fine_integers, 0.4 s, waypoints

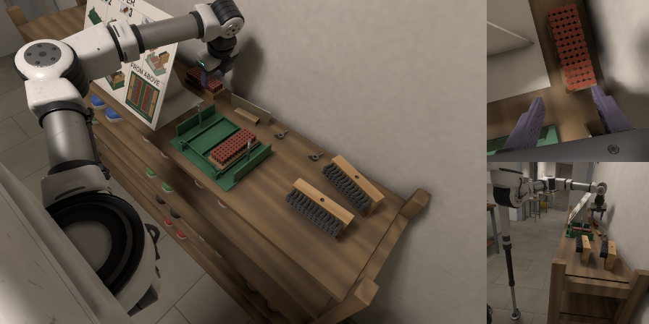R 751 336 91, 12 35 -93, 99 -5 11, 58. Base. Camera 265 -187 595, 48 38 -79, 66 -75 4
75128,33557,9099,-21028,-20330,-5013,5830,0,0,0

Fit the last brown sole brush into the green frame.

75713,34216,7100,-20437,-20909,-5387,5830,1,-12,-4
